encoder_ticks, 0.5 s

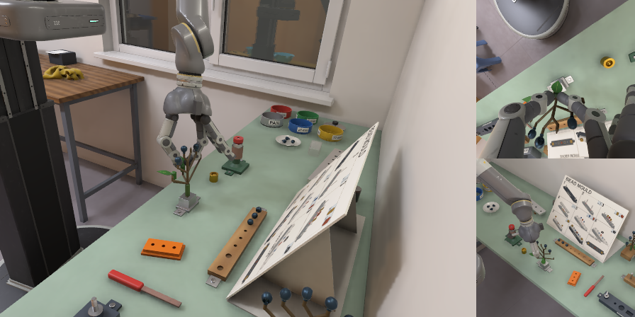R joints -47 66 -48 121 -91 -37 85, 492 -32 123, 3 -20 -98, 68 72 -13, 4, tips 0 -15 176, 30 125 157, 0 13 178, -30 123 159. Torso joints 940. Camera 796 -663 494, -22 86 -46, 95 29 9
1511,2796,1500,3426,1013,1627,3011,4,0,-15,176,30,125,157,0,13,178,-30,123,159,940

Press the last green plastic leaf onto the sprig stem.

1582,2750,1545,3493,1278,1636,2631,4,0,-15,176,30,125,156,0,13,178,-30,126,155,940
